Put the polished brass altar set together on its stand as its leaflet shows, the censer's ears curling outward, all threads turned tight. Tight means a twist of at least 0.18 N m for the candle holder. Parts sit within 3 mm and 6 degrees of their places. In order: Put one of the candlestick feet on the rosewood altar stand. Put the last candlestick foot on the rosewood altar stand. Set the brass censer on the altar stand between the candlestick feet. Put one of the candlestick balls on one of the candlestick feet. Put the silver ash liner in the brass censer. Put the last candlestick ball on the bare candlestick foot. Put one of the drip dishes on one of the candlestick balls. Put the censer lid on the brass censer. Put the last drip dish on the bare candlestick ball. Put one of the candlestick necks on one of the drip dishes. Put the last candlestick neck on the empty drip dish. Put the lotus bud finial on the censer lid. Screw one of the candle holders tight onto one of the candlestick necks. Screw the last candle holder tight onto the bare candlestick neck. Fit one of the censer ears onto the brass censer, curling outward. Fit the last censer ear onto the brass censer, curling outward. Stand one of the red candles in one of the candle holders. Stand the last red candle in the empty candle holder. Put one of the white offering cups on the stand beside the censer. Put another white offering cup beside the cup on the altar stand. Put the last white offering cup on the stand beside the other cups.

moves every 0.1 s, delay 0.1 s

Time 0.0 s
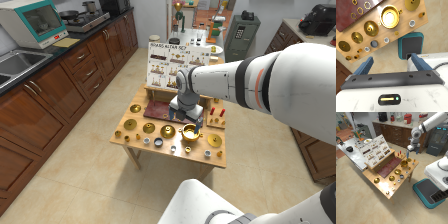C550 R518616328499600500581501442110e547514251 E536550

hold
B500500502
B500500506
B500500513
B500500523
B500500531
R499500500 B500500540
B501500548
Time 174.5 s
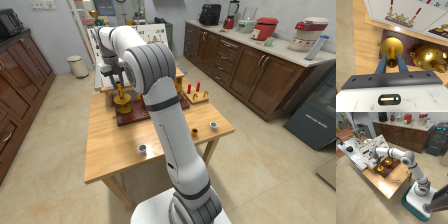C543 R437591395499600500588501548029e492532319 E477543

R501500499500556500500
R501500499500554500500
R501500499500540500500
R501500499500525500500
R501500499500518500500
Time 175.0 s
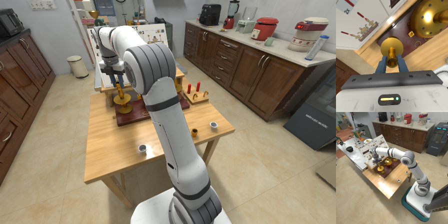C543 R437591395499600500596501472029e492532319 E477543

R501500499500516500500
R501500499500516500500
R501500499500517500500
R501500499500517500500
R501500499500516500500
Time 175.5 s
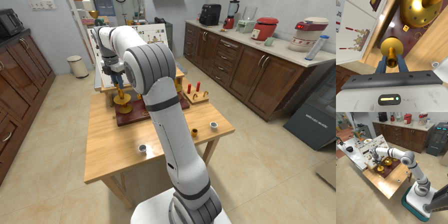C543 R437591395499600500583501445029e492532319 E477543

R501500499500512500500
R501500499500508500500
R501500499500506500500
R501500499500506500500
R501500499500506500500
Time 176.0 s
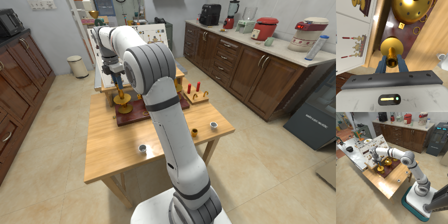C543 R437591395499600500573501431029e492532319 E477543

R501500500500506500500
R501500500500507500500
R501500500500507500500
R501500499500506500500
R501500499500506500500
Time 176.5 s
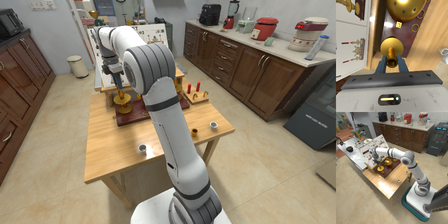C543 R437591395499600500564501423030e492532319 E477543

R501500499500506500500
R501500499500506500500
R501500499500510500500
R501500499500514500500
R501499500500516500500
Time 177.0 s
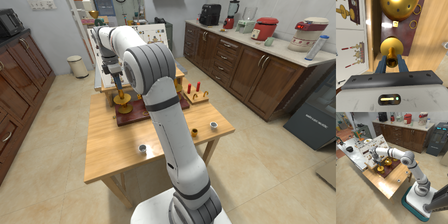C543 R437591395499600500553501415030e492532319 E477543

R501499499500517500500
R501499499500517500500
R501499499500516500500
R500499499500497500500
hold
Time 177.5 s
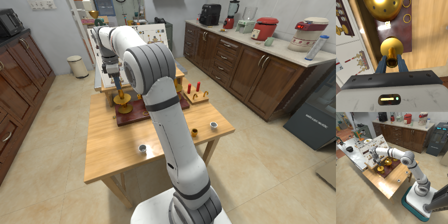C543 R437591395500600500529500404029e492532319 E477543

hold
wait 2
R500499499500499500513
hold
hold
R500500500500499500500
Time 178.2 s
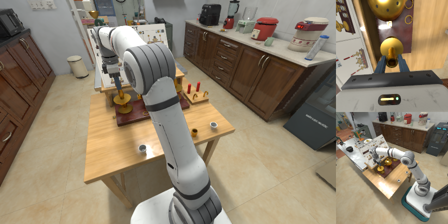C543 R437591395499600500536500407037e491532319 E477543

hold
hold
hold
R500491500
R500482500
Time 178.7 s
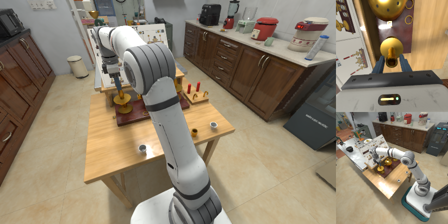C543 R437590395500600500536500407042e492532319 E477543

R501475499500498500500
R504474498500495500500
R514478494500489500500
R526485489500483500500
R537496483500479500500
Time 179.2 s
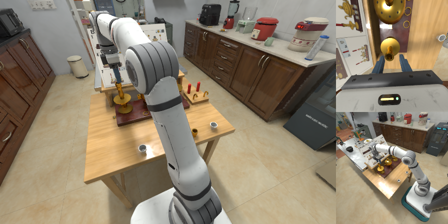C543 R441579393499600500547501412042e493530318 E477543

R544506480500478500500
R547513479500479500500
R547517479500479500503
R545519479500480500500
R545519480499481499500
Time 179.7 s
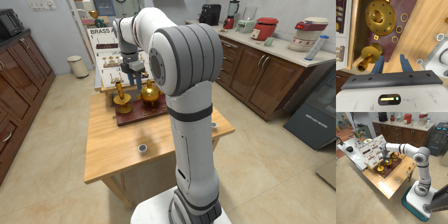C543 R465584383499600501578502437045e508520302 E477543

R545520480499481499500
R545520480500481499500
R545520479500481500500
R545520479500481500500
R545520480500481499500
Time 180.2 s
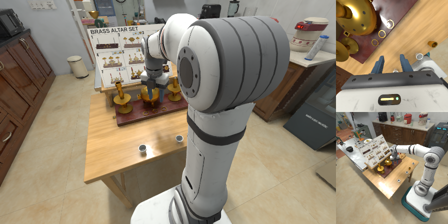C543 R492597371498600501596502472045e520516285 E477543

R545520480500481499500
R545520480500481499500
R545520480500481499500
R545520479500480499500
R545520480499481499500
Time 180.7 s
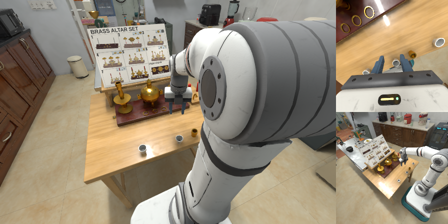C543 R514607362499600501600501504045e523515276 E477543

R543521481499481499500
R539522483500482499500
R529520487500486499500
R517517493500490499500
R508510498
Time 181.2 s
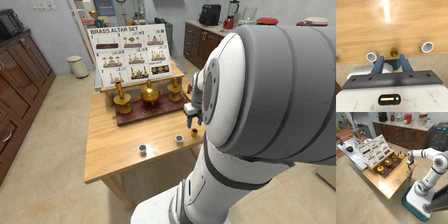C543 R533618353499600500594501534045e523515271 E477543

hold
R500499500500500500500
hold
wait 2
R500508501
R500516501
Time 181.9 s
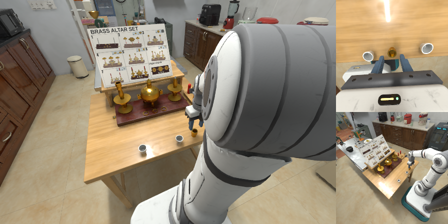C543 R535620353499600500593500537045e523515273 E477543

R500522500
R500524499
R500522500
R500516500
R500508500
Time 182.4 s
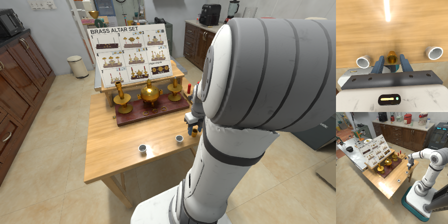C543 R535632353499600500593500537045e524516281 E477543

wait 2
R500500500500500500460
R500500500500500500460
R500500500500500500460
hold
R500500500500500500465
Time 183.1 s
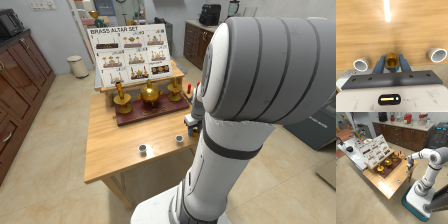C543 R535633353499600500593500537035e524516281 E477543

hold
hold
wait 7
R499492500500499500500
R499483503500498500500
R496474513500494500500
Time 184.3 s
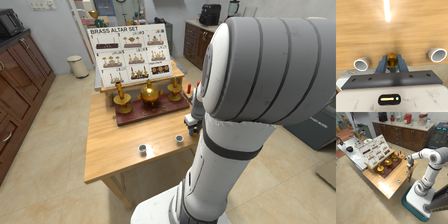C543 R534632353499600500593500537029e524516280 E477543

R492470525500491500500
R489469535500488500500
R488471541500487500500
R487472544500487500500
R486473544500488500500
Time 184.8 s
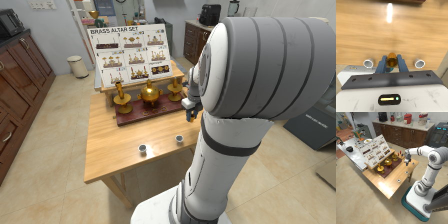C543 R529615369500600500584500555029e524516287 E477543

R486474543500488501500
R487474544501487501500
R487474544501487500500
R486474544500488500500
R486474544500488500500
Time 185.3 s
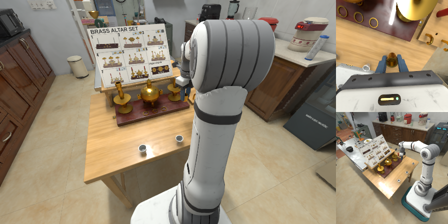C543 R522602390500600500570500572029e523519301 E477543

R487474544501487500500
R487474543501487500500
R487475543500487500500
R488480540500488500500
R489486534501489500500
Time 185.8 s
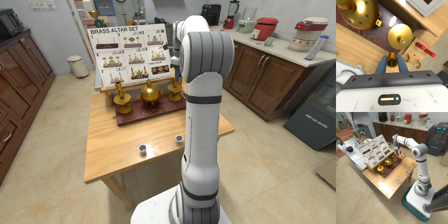C543 R515588414500600500551500586029e521527321 E477543

R493496522501492501500
R497505511500496501500
R500505504500498500500
hold
hold
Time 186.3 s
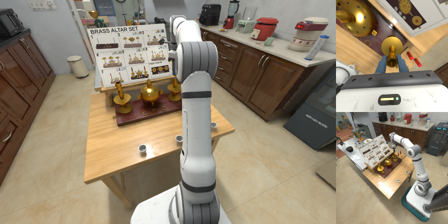C543 R511586424499600500539500592029e519534332 E477543

R500500499
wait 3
R500500500
R500502500
R500504500
R500505500
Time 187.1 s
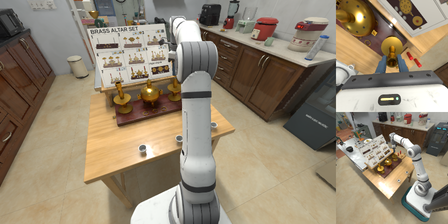C543 R511587424500600500539500592029e519533332 E477543

R500505500
R500504500
R500504499
R500504499
R500505500
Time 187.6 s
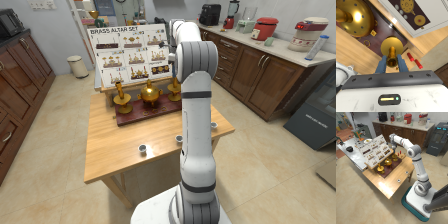C543 R511589424499600500539500592030e519533332 E477543

R500499500
hold
hold
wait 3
R500499499500523500500
R500499499500545500500
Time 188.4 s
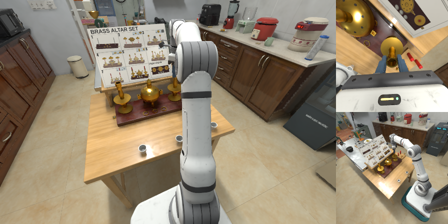C543 R511589424500600500539500592029e519533332 E477543

R500499499500553500500
R500499499500553500500
R500499499500554500500
R500500499500554500500
R500500499500554500500
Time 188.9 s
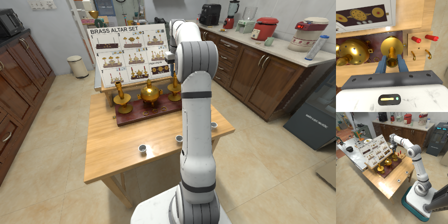C543 R511589424499600500597501524029e519533331 E477543

R500500499500553500500
R499500499500553500500
R499500499500554500500
R499500499500554500500
R499500499500554500500
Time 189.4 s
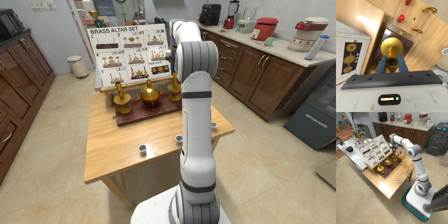C543 R511590424499600500573501431029e519533331 E477543

R499500499500554500500
R499500500500553500500
R499500500500553500500
R499500500500554500500
R499500500500554500500
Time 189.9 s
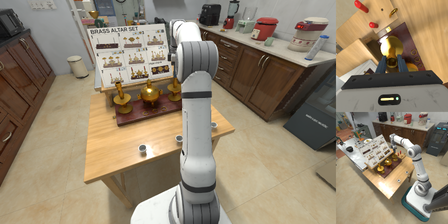C543 R511590424499600501481500402029e519533331 E477543

R499500500500554500500
R499500500500554500500
R499500500500550500510
R499500500500531500500
R499500500500511500500
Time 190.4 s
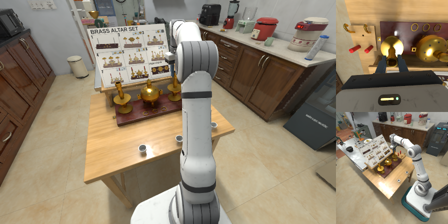C543 R511590424499600501408500462029e519533331 E477543

hold
hold
hold
R501500500500477500500
R501500500500454500500
R500499500500445500500
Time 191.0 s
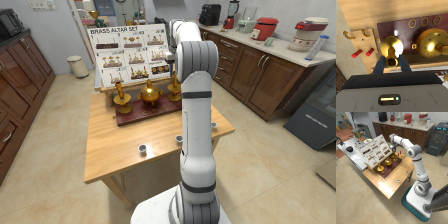C543 R511590424499600501409500459039e519533331 E477543

R500499500500444500500
R500500500500444500500
R500500500500444500500
R500500500500444500500
R500500499500444500500
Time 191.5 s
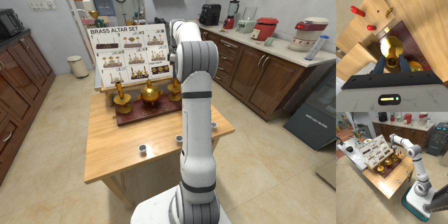C543 R511590424499600501489501401039e519533331 E477543

R500500499500444500500
R500499500500444500500
R500499500500444500500
R500500500500445500500
R500500500500445500500
